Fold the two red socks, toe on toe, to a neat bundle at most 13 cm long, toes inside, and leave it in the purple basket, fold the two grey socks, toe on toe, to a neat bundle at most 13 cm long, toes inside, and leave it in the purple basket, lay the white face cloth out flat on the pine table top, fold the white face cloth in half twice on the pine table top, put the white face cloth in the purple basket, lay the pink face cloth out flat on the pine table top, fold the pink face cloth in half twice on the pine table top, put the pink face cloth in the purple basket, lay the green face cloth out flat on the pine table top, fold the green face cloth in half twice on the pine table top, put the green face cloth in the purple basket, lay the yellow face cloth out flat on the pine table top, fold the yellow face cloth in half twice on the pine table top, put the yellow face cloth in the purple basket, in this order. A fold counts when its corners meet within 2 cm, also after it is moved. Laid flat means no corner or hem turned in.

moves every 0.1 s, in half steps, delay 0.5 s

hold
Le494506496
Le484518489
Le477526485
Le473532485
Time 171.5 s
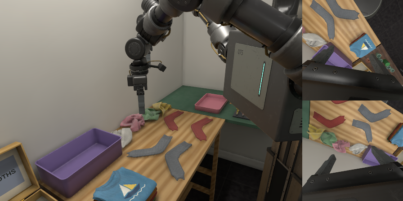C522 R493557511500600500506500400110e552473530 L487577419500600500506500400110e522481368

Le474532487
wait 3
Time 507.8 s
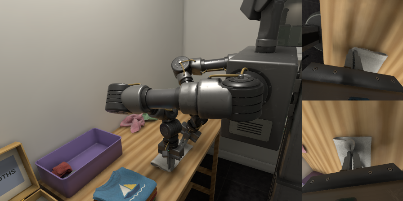C522 R535663478466591522578541452006e538561505 L516664432500600500417500556003e470564406

R500476500490502490500 L486474509506500508500
R498468504489502486500 L480464513506500510500e502460512
R496464504487502484500 L477462517508502510500e502456510
R496468502489502484500 L479466515506500510500e502464510
R496480500492502490500 L488478510504500508500e502480508
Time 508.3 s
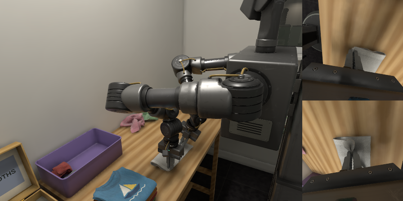C522 R535661477470593521578537450006e538559507 L515663433497600502417497556004e470562407

L494490504502500504500e500490506
R500498500
hold
hold
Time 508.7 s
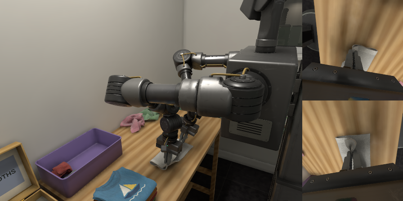C522 R535655478478596515580526446006e542553516 L511657435491599506418490556004e470556409

hold
hold
hold
R492490506498498496500 L498498502500498498500
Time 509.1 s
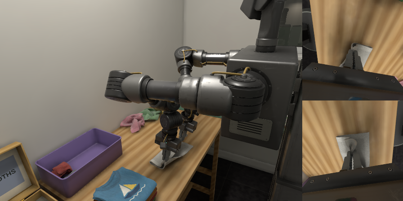C522 R534653478483598512581521445006e543550519 L510654437488599508418486556004e471553410

R484480511496494494500e509472516 L494494508500496498500
R473468519496494494500e515464525 L491490514498494498500
R469464521496492494500e517462525 L491490516498494498500
R467462523496494494500e519464527 L491490516498496496500
R465462525496494494500 L489490516500496496500
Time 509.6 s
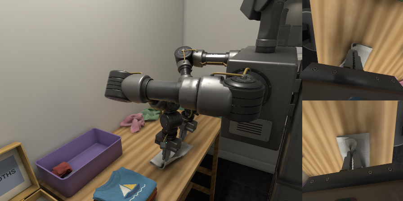C522 R534653478482598512581521445006e543550519 L510654437488599508418486556004e471553410

R463468523496492492500 L489488516500494496500
R461474523494492490500 L491490514498494498500
R461478523492492488500 L491490516498492498500
R461478525492492488500 L493492516498492498500
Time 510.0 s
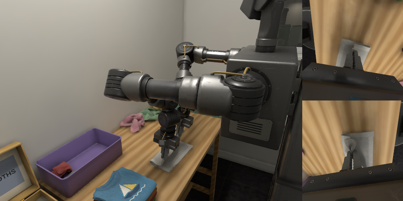C522 R530648481486599509583517447006e546544524 L508652439489599506416488554004e471551409

R465482521492490490500 L493492516500492496500
R471486515494492490500 L494494510500494496500
R484492507496494494500 L496496506
hold
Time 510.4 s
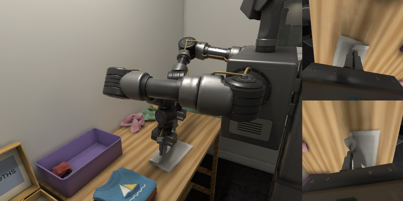C522 R523641485491599506587511451006e549538528 L506650442492600505414490551004e470549408

hold
L502500500
hold
hold
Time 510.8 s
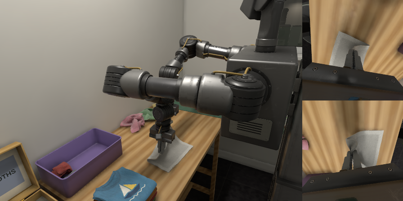C522 R516638490499600501590501456006e550536529 L505649445494600504412492546004e470548408

hold
R510510494504504506500 L496498496500504504500
R520520489508510512500 L490494492502510508500
R531528483509512516500 L486492489504512510500
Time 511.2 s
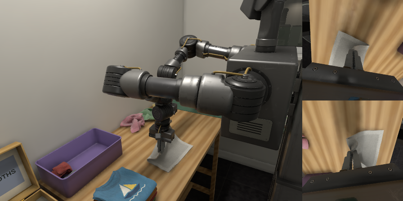C522 R515637490500600500590500457006e550536529 L505649445494600504412493546004e470548408

R535532481511512516500 L486492488506512510500
R533534479511510516500 L493502486508510512500
R531536481511510518500 L501514486509508514500
R529536481509508518500e475526463 L507524486509504516500
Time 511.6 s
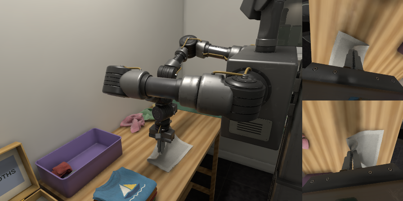C522 R515638490498600501590502456006e550537529 L505649445493600504412492547004e470548408

R529536483509508518500e474526457 L513528484509504518500
R527536483509506516500e472534453 L515530485509504518500
R527536483509504514500 L516530487509504516500
R527534483509502514500 L514530487507502514500
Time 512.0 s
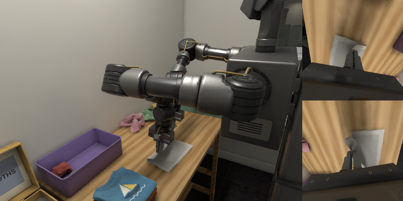C522 R522644486488599509585515450006e548541527 L502648442487599509417484553004e469547407

R525532485508502512500 L516530489508502512500
R520528487506502510500 L514524491506502508500
R516522489504502506500 L512518492504502506500
R514518491502502504500 L510516492e523512529
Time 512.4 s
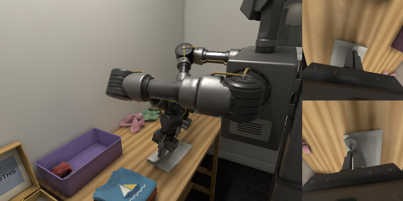C522 R527651483476596516580528447006e544547520 L504653439476596516421471554004e472553413

R512518490502502502500 L510516494502500502500e525504531
R510516494502502504500 L508512496502500502500e525500529
R508512494 L506508496e523498527
L504504496500500502500e517500519
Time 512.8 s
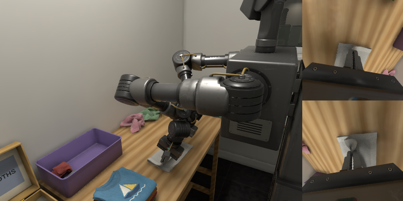C522 R532658480469593521576537447006e539555511 L507659437469593521425462554004e478561421

L500502498e508498508
Le504500500
hold
R500500500
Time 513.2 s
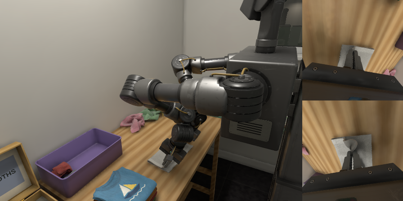C522 R534661478467592522575540447006e538559506 L509662436467592523426460554004e482563426

hold
L502500498
R504502498 L506502496
R506504496500500500510 L508504496500500500510
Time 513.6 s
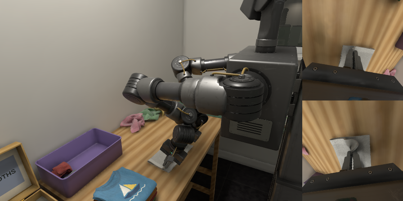C522 R535662477466591522574540447006e538560505 L509662436466591522426459554004e484562429

R506502496500500500504 L506502496500500500505
R504500496500500500512 L504500496500500500512
R504498496 L504500496
R506498496500500500514 L504500496500500500517
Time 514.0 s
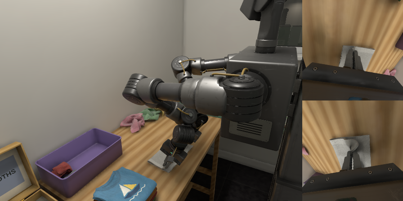C522 R535662477466591522574540447006e538561505 L510662435466591522426459554004e484562429

R506498496
R510492494 L508496494
R518484489498500498500 L516490491498500498500
R523476485496500494504 L523484485496500496504
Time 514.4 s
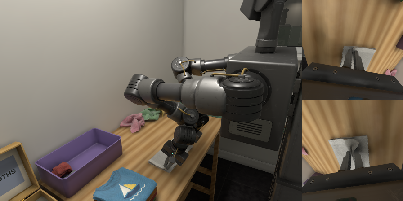C522 R536662477466591522574540447018e537561504 L511663435466591523426460553014e485563430

R525470483496500494500 L523480485494500494500
R520466489496500492500 L518476489494502492500
R516464499494500490500 L510468496490508492500
R512462512492500488500 L504462504488514492504
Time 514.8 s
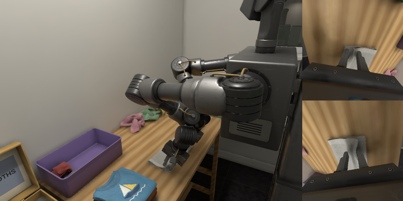C522 R538661476466592522575540447026e537561502 L512662434467592523426460554024e486564431

R511460520490500488500 L504458510486516489500
R513460522490500488504 L505458514486516489500
R513462522490500488500 L505458514488516490500
R513464528490500488505 L503462518490522490500
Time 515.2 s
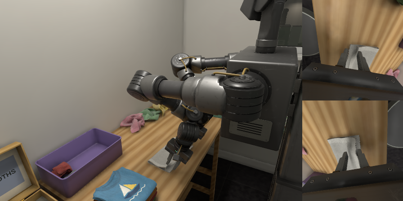C522 R542655473471594520576535446030e536556500 L516658431471594519425465556028e488561433

R511468536488500492500 L501470524492528492500
R508470542486498495500e561468594 L499478534494534492504
R508472548486498497500e572472601 L499480540496536492500
R506472554486498497500 L498478546496538492500
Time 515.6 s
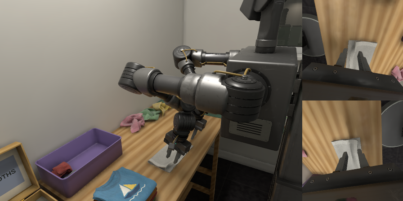C522 R544648477479597514579525444030e540548512 L517650433479597513429475566032e481551426

R506472556486498497500 L500480546496538494500
R508472556486496497503 L500480548496538494500e500480494
R508474556486496497500 L498482546496536494500
R506476554486498497504 L498482546496536494503
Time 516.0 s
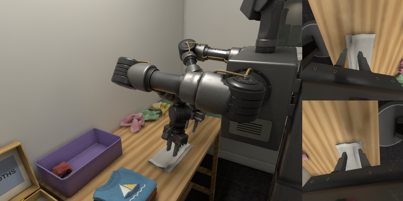C522 R546641484484598506580517443035e549542529 L517644439487598512442483580036e477544419

R504478548486498497500 L499486540496536492500
R502480542486498497500 L499488534496538492500
R503482534486498497500 L499490528496538494500
R503488524488498498500 L501492520496530496500
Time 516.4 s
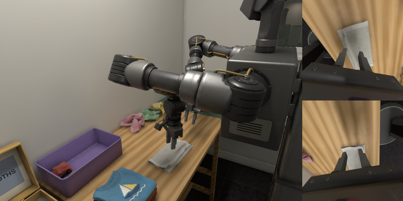C522 R547636494485599498582511443035e567538548 L517641446494599511461487591036e475541416

L502496510498516498500
hold
hold
L498500498
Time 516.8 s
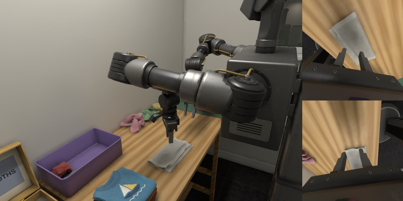C522 R548632504487598486583503444039e585537559 L516638455502600509488492599039e475539415

hold
hold
L498502492502486496500
L497506484502474492497
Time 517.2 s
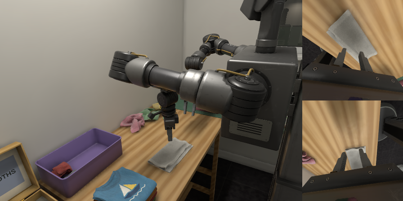C522 R549631507488598482583500445039e592537563 L517637458504600507498493600039e475538416

L493512476502468490500
L491514472504468490500
L489516468504466490500e474520449
L489516464504466490497
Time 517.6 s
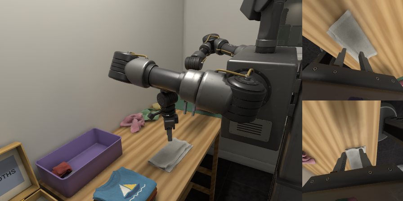C522 R549631507488598482583500445039e591537563 L517637457504600507497493600039e475538415

L487518462502466490500
L487518462502466490500
L485520459502466490500
L485520461504468492497
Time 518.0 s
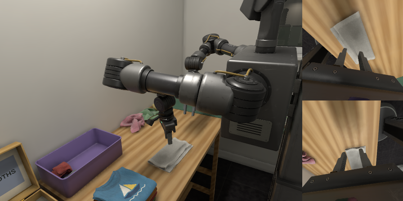C522 R549631506488598483583500445039e591537563 L515639453509599511476491597036e471542409

L485520463504468492500
L485520465504468490500
L483526465506470488500
L483532467509474484496
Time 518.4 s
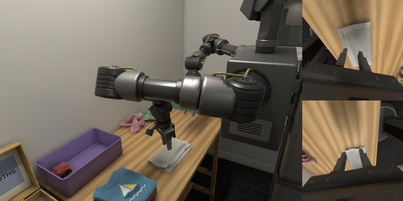C522 R549631506488598483583500445039e591537563 L513643445512598516453492588033e466546397

L483536469509476484500e495538414
L483534471509476482500e501540412
L487532476509476484500e505540418
L489526480509478484500e509536426
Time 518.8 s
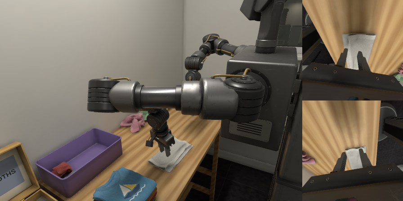C522 R549631507488598482583500445039e591537563 L510647438514597521434493575030e462552384

L492514488506486490500e506518452
L498506494504494496497e503506478
hold
hold
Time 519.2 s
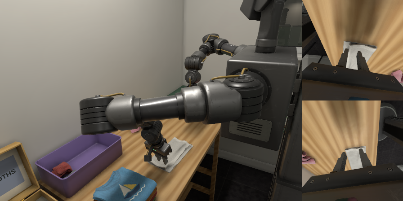C522 R549631506488598483583500445039e591537563 L506654432521593530422497563026e461560367

L500498502
hold
hold
hold
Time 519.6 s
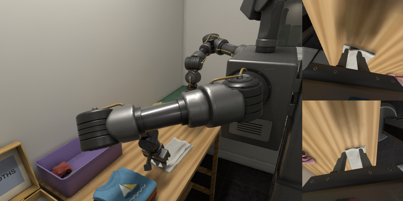C522 R549631506488598483583500445039e591537563 L505657430523591535417499556024e462565357

hold
hold
hold
hold
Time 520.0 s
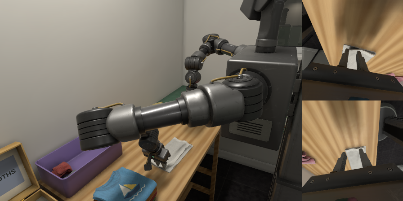C522 R549631506488598483583500445039e591537563 L505656430523591535417499556023e462564357

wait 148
L504502502490500506500
L508504506480500511500
L510506512473500517500
L511506514471500519497
L513506514471500519500
L514506512473500517500
L512506510473502517500
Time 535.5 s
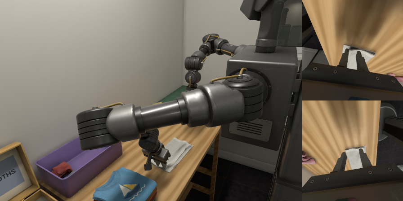C522 R549630506488598483583500445039e591537563 L505657430522592534417499556023e462564359

L508508508473502517500
L504514506
L502520504492500506500
L500524500
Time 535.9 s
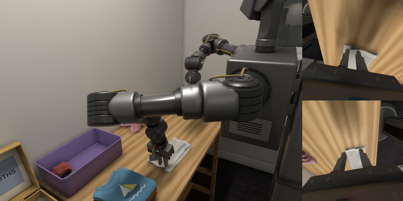C522 R549631507488598483583500445039e591537563 L508658433511598516417500556020e462560382

L500522498
L502516498
L502506500
hold
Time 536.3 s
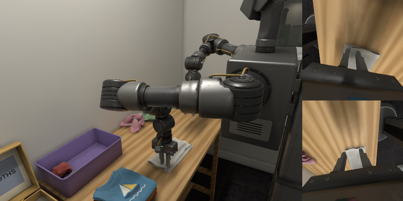C522 R549631507488598483583500445039e591537563 L509659435501600500418500557020e468559402

hold
hold
L500500500500500500496
hold
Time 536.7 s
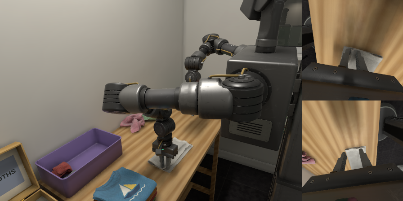C522 R549631506488598483583500445039e591537563 L509664434500600499417501556020e469562403

hold
L500500500500500500497
hold
hold
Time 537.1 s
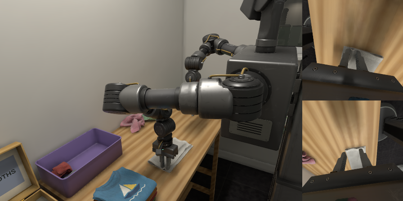C522 R549631506488598483583500445039e591537563 L509664435500600499418500557020e469562403

L500500500502500500497
L500500500500500500497
L500498500500500500497
hold
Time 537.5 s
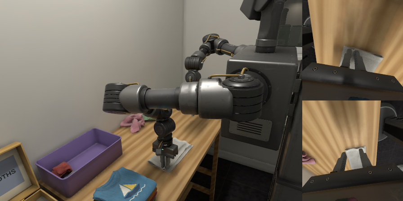C522 R549631507488598483583500445039e591537563 L509664435500600499418500557013e469562403

hold
L500500500500500500504
L498500500500500500497
L498500500500500500497
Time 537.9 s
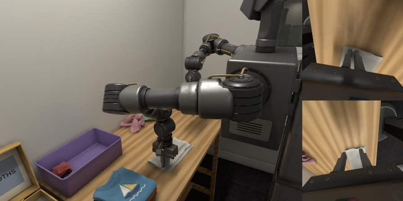C522 R549631506488598483583500445039e591537563 L509664435500600500418500557010e468562403

L500500500500500500497
hold
L500500500500500500497
L500500500
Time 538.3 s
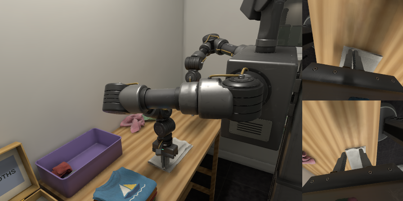C522 R549631506488598483583500445039e591537563 L509664435500600499418500557007e468562403

hold
hold
hold
hold
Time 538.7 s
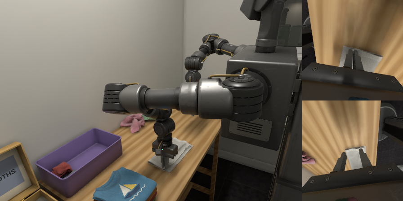C522 R549631506488598483583500445039e591537563 L509664435500600499418500557005e468562403

L502494498498500496506
L502490498496500494500
L502486498494500492500
L504488498494500490500e496484496
L506492496492500488500
L508498492490500488500
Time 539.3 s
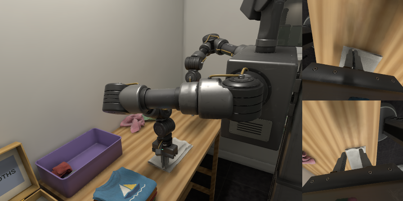C522 R549631506488598483583500445039e591537563 L509664435500600499418500557004e468562403

L510502492491500486500
L510504492491500486500
L510504492491500486500
L510504492493500486500
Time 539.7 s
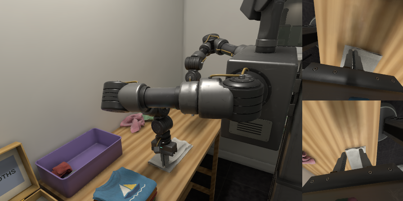C522 R549631506488598483583500445039e591537563 L510661435506600496418507556004e468560402

L508502494494500490500
hold
hold
hold
